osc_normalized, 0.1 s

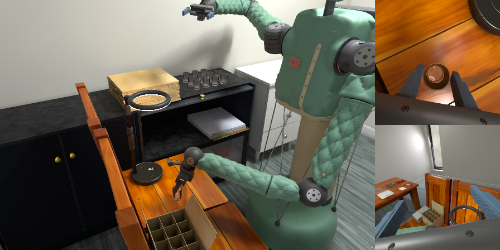R 463 -407 1254, 74 66 -7, 67 -74 10, 110. L 727 -131 525, 29 -27 -92, -69 -73 0, 47. Camera 1193 805 1454, -43 -76 -49, -87 49 0

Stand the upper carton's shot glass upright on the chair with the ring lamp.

[0.000, 0.000, 0.000, 0.000, 0.000, 0.000, -1.00, -0.002, 0.001, -0.006, 0.000, 0.000, 0.000, -0.16]
